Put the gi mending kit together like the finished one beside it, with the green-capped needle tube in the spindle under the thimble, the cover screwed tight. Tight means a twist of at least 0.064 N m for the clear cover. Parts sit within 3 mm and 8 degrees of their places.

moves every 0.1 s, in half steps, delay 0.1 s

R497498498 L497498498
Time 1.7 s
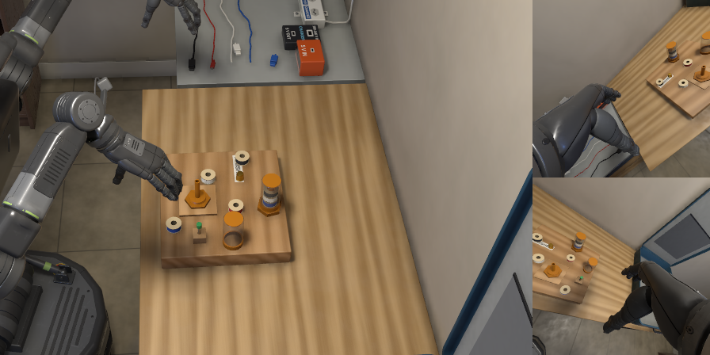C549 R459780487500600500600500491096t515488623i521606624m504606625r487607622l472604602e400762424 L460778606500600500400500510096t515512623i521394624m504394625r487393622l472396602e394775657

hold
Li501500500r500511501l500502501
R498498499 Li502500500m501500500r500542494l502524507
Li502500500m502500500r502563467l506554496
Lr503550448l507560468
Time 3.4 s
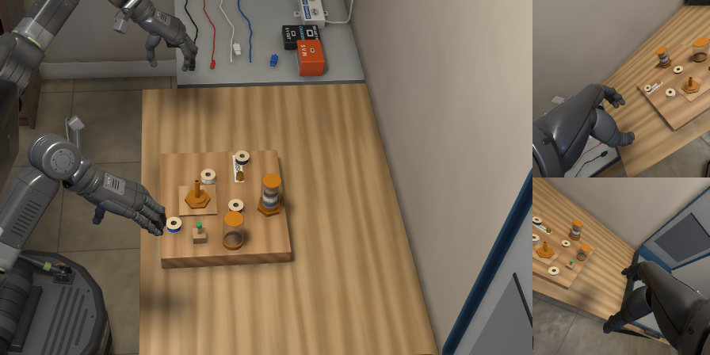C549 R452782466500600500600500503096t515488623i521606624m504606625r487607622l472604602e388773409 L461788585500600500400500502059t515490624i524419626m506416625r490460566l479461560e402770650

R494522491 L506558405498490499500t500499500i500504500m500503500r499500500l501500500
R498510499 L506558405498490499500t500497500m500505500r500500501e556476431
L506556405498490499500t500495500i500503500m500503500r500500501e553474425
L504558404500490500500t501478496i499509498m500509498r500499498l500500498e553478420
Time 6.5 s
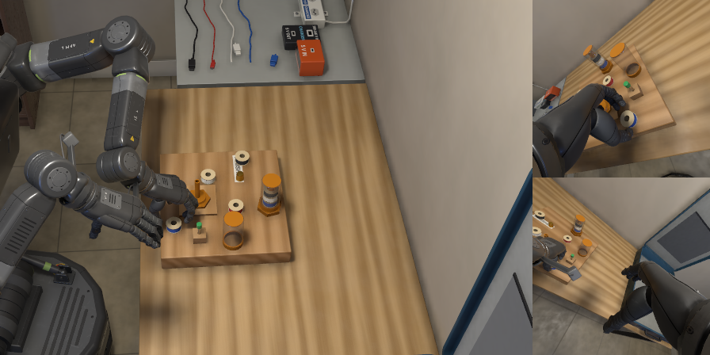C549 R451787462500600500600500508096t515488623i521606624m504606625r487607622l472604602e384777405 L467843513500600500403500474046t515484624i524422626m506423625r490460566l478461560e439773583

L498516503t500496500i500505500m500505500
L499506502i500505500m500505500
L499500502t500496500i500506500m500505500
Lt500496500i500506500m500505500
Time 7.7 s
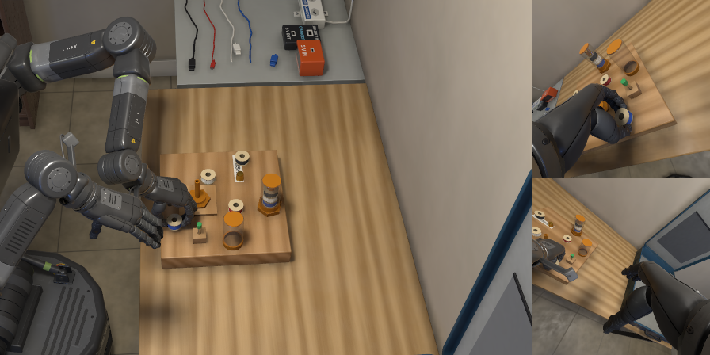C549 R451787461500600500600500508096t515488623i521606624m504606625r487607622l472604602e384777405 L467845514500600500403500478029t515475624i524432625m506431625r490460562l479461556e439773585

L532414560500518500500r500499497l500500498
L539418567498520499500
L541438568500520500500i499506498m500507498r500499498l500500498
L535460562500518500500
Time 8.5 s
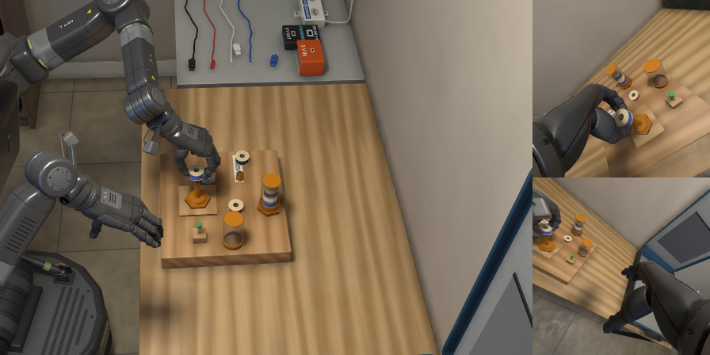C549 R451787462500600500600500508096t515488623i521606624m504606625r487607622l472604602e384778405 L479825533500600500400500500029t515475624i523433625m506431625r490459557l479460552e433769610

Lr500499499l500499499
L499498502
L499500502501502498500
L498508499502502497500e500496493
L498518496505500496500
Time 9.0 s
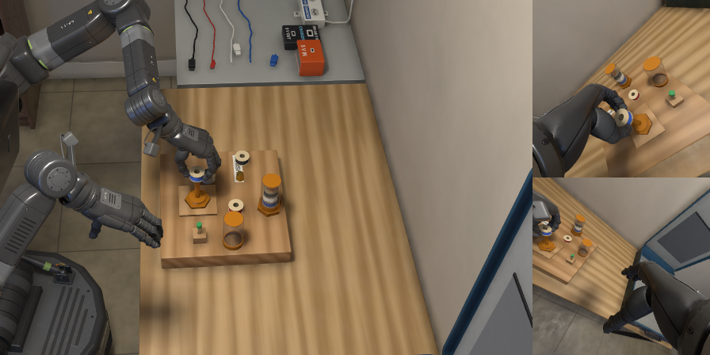C549 R451787462500600500600500508096t515488623i521606624m504606625r487607622l472604602e384777405 L480826533500600500400500501029t515475624i523433625m506431625r490457556l478458551e433769610

L498520496
L498524499
L498534503
L498546503
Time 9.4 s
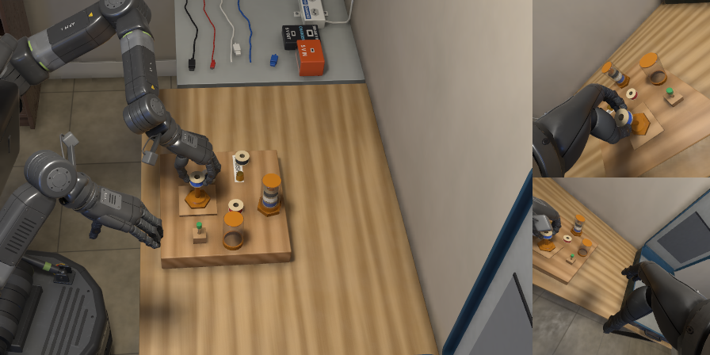C549 R451787461500600500600500508096t515488623i521606624m504606625r487607622l472604602e384778405 L479830533502600503400502501029t515475624i523433625m506431625r490457556l478458551e434770608

L498552503
L499552502t501490498i500505499m500505498e511520491
L499536502t500497500i500502500m500502500e506510494
L497516501t500501500i500499500m500499500e505510496
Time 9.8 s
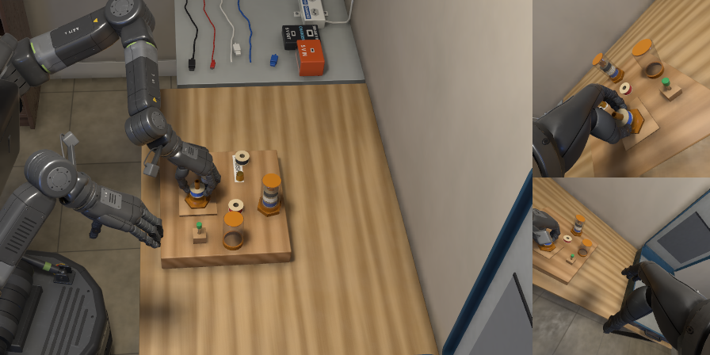C549 R451787462500600500600500508096t515488623i521606624m504606625r487607622l472604602e384778405 L479840533502600502400502501029t515475624i523433625m506431625r490457556l478458551e436774608

Lt500501500i499498500e502504501
L498500503t500501500i500498500m500498500
Lt500502500i500497500m500497500
Lt500505500i500494500m500494500r500501501l500501501
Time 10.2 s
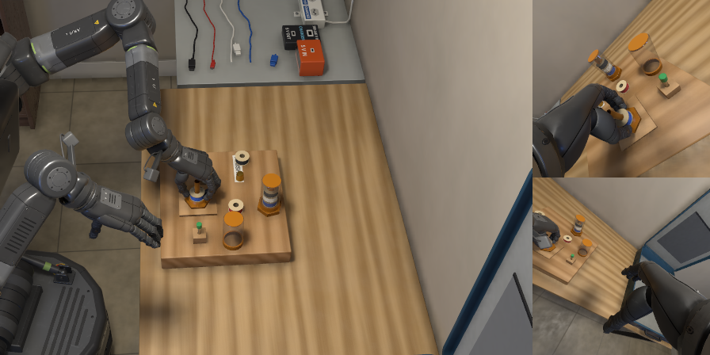C549 R451787462500600500600500508096t515488623i521606624m504606625r487607622l472604602e384777405 L479843533502600502400502501033t515478624i523431625m506429625r490457556l478458551e437775607

Li500494500r500503503
Lm500497500r500502506l501502505
L499494502r500501504l501501504
L499476502t500502500i500498500m500499500r500500503l501501506
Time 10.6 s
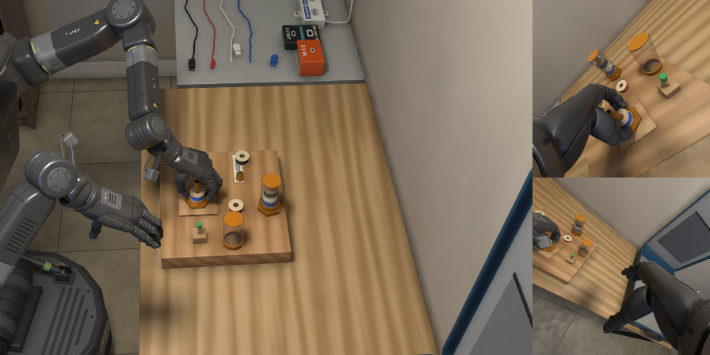C549 R451787462500600500600500508096t515488623i521606624m504606625r487607622l472604602e384777405 L479843533502600502400502501043t515482624i524424625m506424625r490460559l478460553e437775607

L499456502499500502500r500500502
L499430504m500499500r500500502l500501503
L501422513r500500502
L510448543497500501500r500500502l500500501e479484539
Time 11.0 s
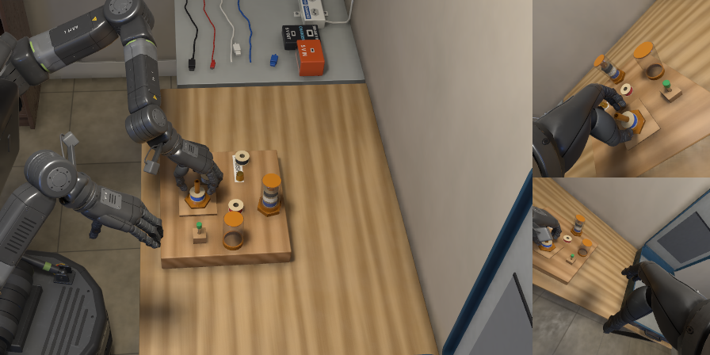C549 R451787462500600500600500508096t515488623i521606624m504606625r487607622l472604602e384777405 L480836533501600502400501501046t515484624i524423625m506423626r490460563l479461558e435772608

L519492575r500500502e477506567
L523528588498500503500r500500502e481524572
L520542578
L511544548
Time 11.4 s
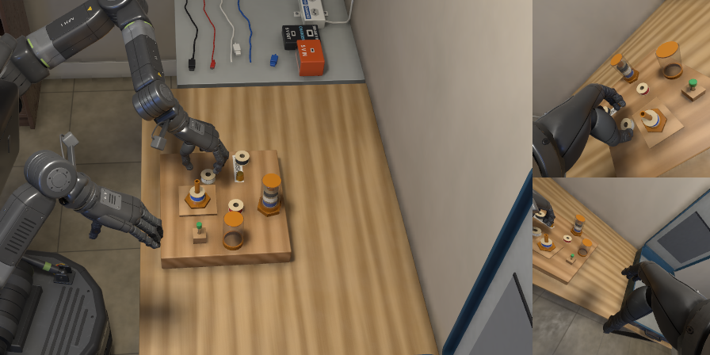C549 R451787462500600500600500508096t515488623i521606624m504606625r487607622l472604602e384777405 L483832545500600501400500501047t515484624i524423625m506423626r490460565l478461559e431772620

L503538521
L499518504
hold
R497496501
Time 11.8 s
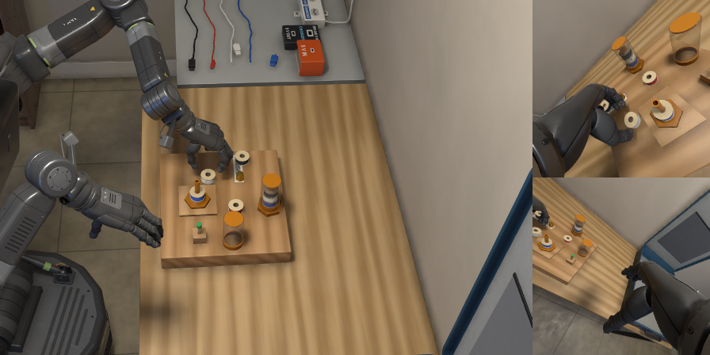C549 R451787462500600500600500508096t515488623i521606624m504606625r487607622l472604602e384777405 L485839551500600501400500501047t515484624i524423625m506423626r490460566l478461559e430777624

L497498501
L497500501
L498514499498500499500
L497526501t500499500i500501500m500501500
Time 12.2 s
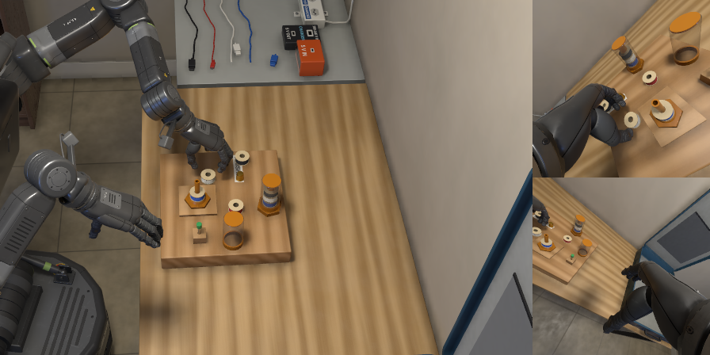C549 R451787462500600500600500508096t515488623i521606624m504606625r487607622l472604602e384777405 L485839551500600501400500501047t515484624i524423625m506423626r490460566l478461559e430777624

L499534502t500494499i500503499m500503499r500500499
L499530502t500498500i500502500m500503500r500499500
L499522502t500496500i500505500m500505500r500500501
L497514501t500497500m500504500r500500501
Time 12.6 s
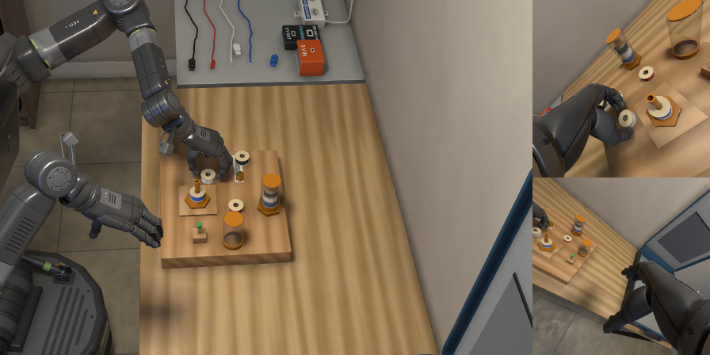C549 R451787462500600500600500508096t515488623i521606624m504606625r487607622l472604602e384777405 L485846551500600500400500501041t515480624i524425625m506425625r490460566l478461559e432780624

L497506501t500496500i500505500m500505500
Lt500497500i500505500m500505500
Lt500497500i500504500m500505500
L499498502t500501500i500505500m500499500
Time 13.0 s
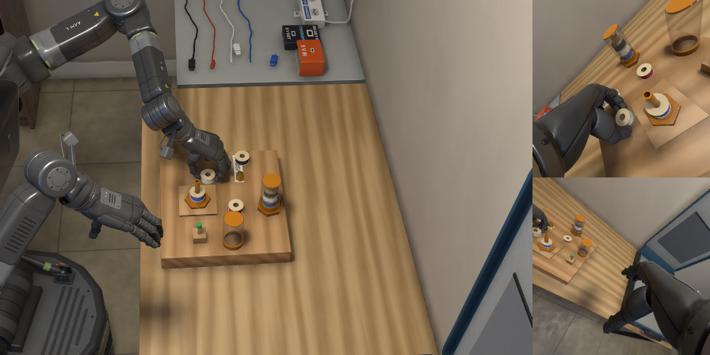C549 R451787462500600500600500508096t515488623i521606624m504606625r487607622l472604602e384777405 L485848551500600500400500501032t515477624i524430625m506430625r490460566l478461559e432781624

Lt500499500i500501500m500501500
Lt500493499i500502500m500503499r500500499
L499496502t501488498i499503499m500506498r500500497l501500497
L497480501500502500500t501491498m500504498
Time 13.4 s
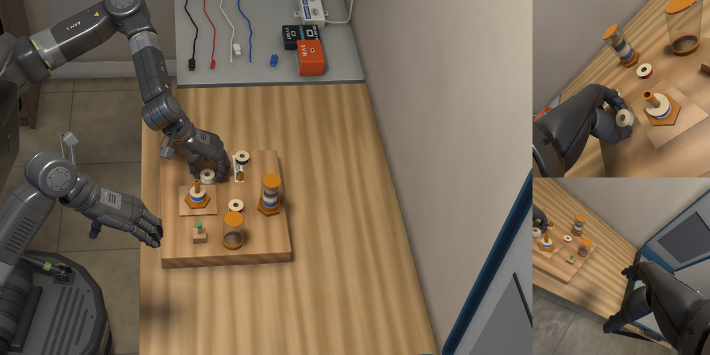C549 R451787462500600500600500508096t515488623i521606624m504606625r487607622l472604602e384777405 L485848551500600500400500501031t515478624i524432626m506432625r490460566l478461559e432781624

Re503500502 L497460498500504500500t501491498m500505498r500500497e492478502
L494432487498506499500i500504499r500500497l501500498e489464495
L490416472500506500500i500505499r500500497l501500498e492458483
L485406454500506500500t500490498r500500497l500500498e496454471
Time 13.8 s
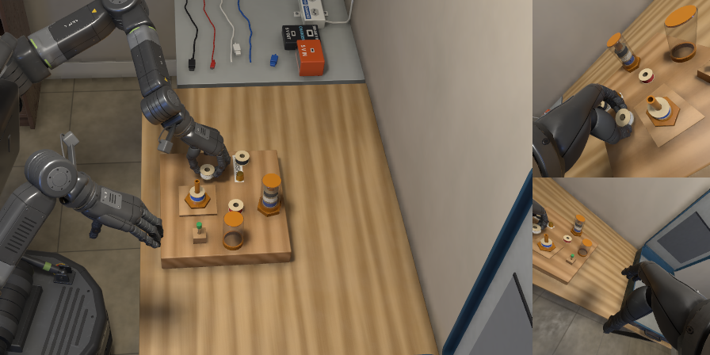C549 R451787462500600500600500508096t515488623i521606624m504606625r487607622l472604602e384778405 L484841550500600500400500503030t515476624i524432625m506432625r490460562l479461556e431777624

L481416442500506500500r500500497l500500498
L478438435500508500500t501490498l500500498
L480466441m500506499r500499497l500499498
L487496462499504502500t501489498
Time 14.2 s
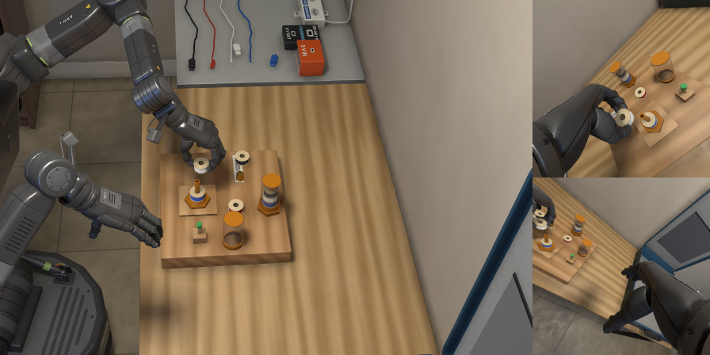C549 R451787462500600500600500508096t515488623i521606624m504606625r487607622l472604602e384777405 L482825540500600500400500507029t515476624i524433625m506432625r490460559l479461554e431769617

L492514483l500499499
L497516498r499499499l500499499
Lt501488498i499506499m500506498
Li499506498r500498499l500499499
